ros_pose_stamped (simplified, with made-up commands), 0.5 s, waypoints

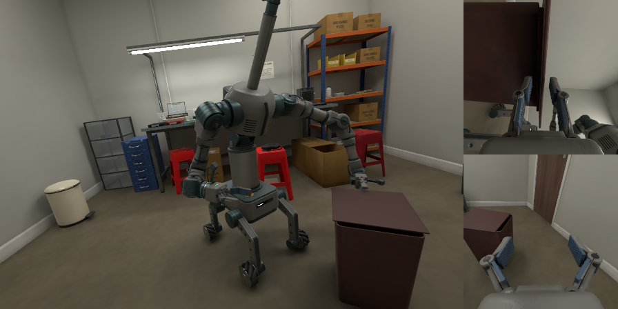R 410 -289 588, 86 50 -8, 50 -85 18, 96. L 488 356 401, 53 -85 -1, 1 -1 100, 33. Base. Camera 887 -609 893, -83 50 -26, 54 83 -12
right_pose: {position: {x: 0.4095, y: -0.2888, z: 0.5879}, orientation: {x: -0.689, y: -0.252, z: -0.669, w: 0.117}}
right_gripper: {position: 0.0960}
left_pose: {position: {x: 0.4879, y: 0.3555, z: 0.4013}, orientation: {x: 0.684, y: 0.196, z: 0.191, w: 0.676}}
left_gripper: {position: 0.0326}
base: {forward: 0.0000, left: 0.0000, turn_left: 0.000}

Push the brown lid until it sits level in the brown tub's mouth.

right_pose: {position: {x: 0.4095, y: -0.2887, z: 0.5880}, orientation: {x: -0.689, y: -0.252, z: -0.669, w: 0.117}}
left_pose: {position: {x: 0.4778, y: 0.3710, z: 0.4242}, orientation: {x: 0.682, y: 0.195, z: 0.193, w: 0.678}}
